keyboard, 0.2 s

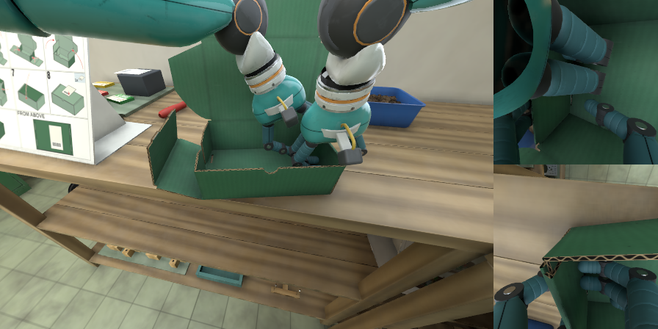R 147 216 247, 20 96 20, -98 19 5, 6, tips 0 -12 129, 12 11 129, -12 12 129. L 110 201 297, 51 86 6, -86 51 -6, 49, tips 0 20 141, 12 -46 146, -12 -47 147. Base. Head 4 40. Camera 240, 0 65 76, 100 0 0

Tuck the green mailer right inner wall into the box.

R> x6 L> z34 thumb 0 18 4 index 0 -14 1 middle 0 -12 1
